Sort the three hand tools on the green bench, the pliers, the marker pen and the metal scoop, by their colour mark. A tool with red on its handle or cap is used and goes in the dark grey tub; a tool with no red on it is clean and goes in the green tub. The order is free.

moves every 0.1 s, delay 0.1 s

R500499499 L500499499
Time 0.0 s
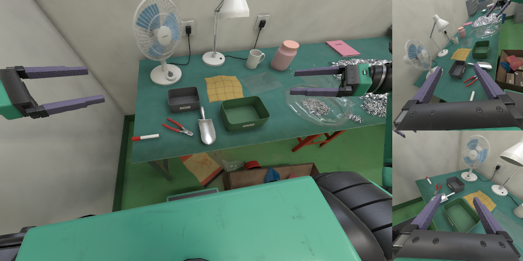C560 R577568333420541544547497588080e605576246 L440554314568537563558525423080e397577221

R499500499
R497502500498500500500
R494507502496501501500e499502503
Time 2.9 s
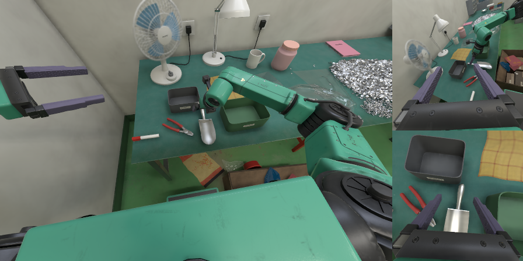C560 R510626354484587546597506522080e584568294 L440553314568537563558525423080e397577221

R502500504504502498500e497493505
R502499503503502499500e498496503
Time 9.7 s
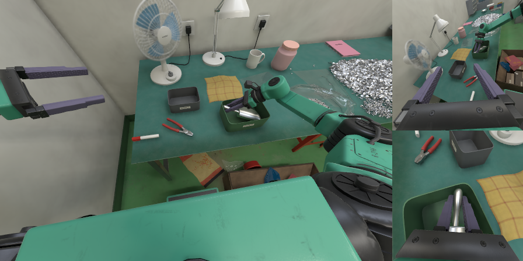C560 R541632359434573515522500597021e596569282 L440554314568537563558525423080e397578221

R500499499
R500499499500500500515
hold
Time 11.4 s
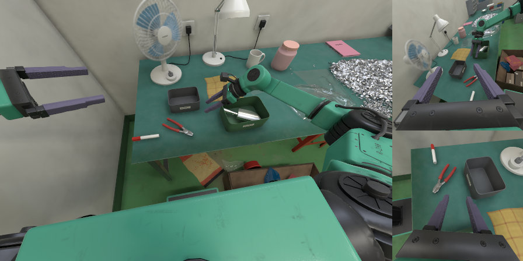C560 R513617349433574510514500599043e595565285 L440554314568537563558525423080e397577221

R449501479500493500500
R449502479500493500500
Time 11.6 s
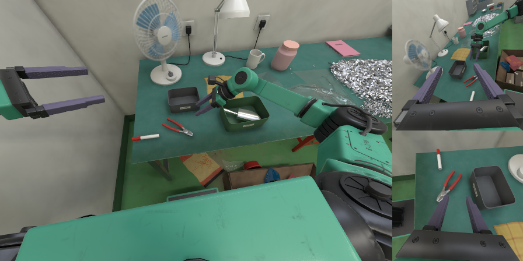C560 R499617344433574505508500600043e591567288 L440554314568537563558525423080e397578221

R449502479500493500500e473504519
R449501479500494500500e470503519
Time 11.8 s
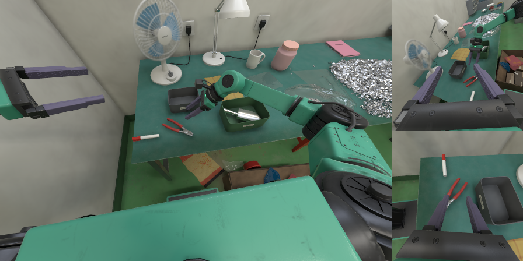C560 R488618339433574502502500600043e586569292 L440554314568537563558525423080e397577221

R449501480500494501500e467504517
R450503480500493501500
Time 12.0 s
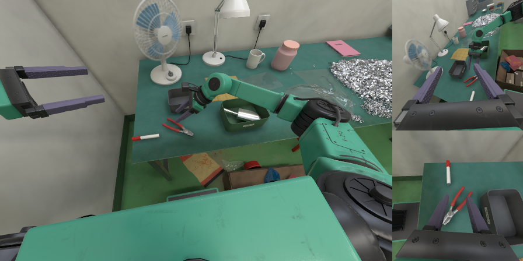C560 R480618336433574499499500600043e580569296 L440554314568537563558525423080e397577221

R450506481500494500500
R451509481500494500500
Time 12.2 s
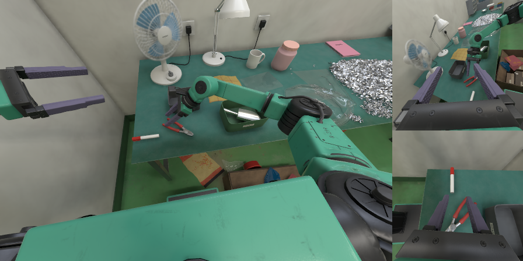C560 R466619331433574495492501600043e572570300 L440554314568537563558525423080e397577221

R455513483501495501500
R461518486501496501500
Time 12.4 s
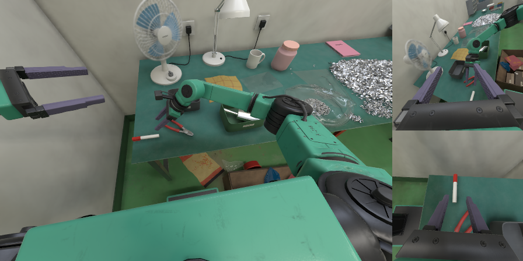C560 R455621327433574491488501599043e563572302 L440554314568537563558525423080e397578221

R473521490501497500500
R484519495
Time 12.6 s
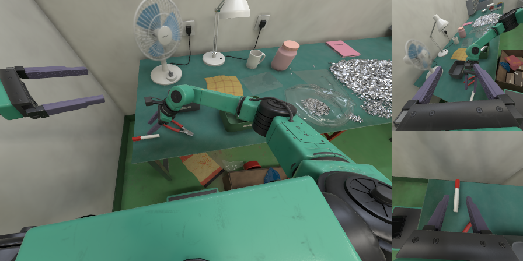C560 R448626325433574490485500599043e555574302 L440554314568537563558525423080e397578221

R494512498
R500504499500500501500
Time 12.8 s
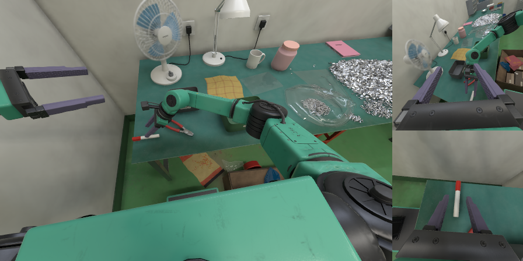C560 R445630324434574489484500599043e551576302 L440554314568537563558525423080e398577221

hold
R501499500
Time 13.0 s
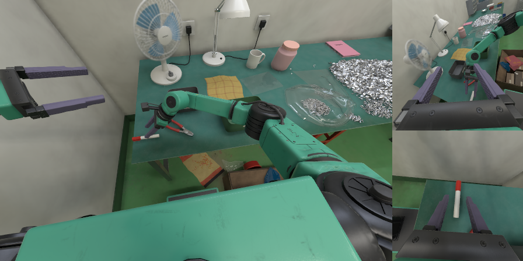C560 R445630324433574489484500599043e550576301 L440554314568537563558525423080e397577221

hold
R500500499
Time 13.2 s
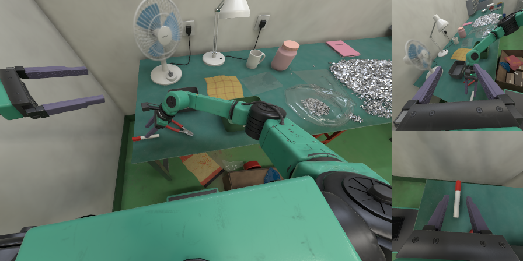C560 R444630324433573489484500599043e550576301 L440554314568537563558525423080e397578221

R497507499
R493516498
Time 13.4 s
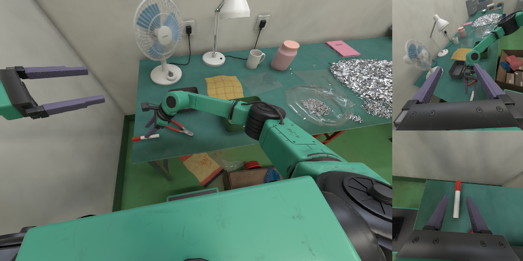C560 R444630324433573489484500599043e550576301 L440554314568537563558525423080e397578221

R490520497
R490519498
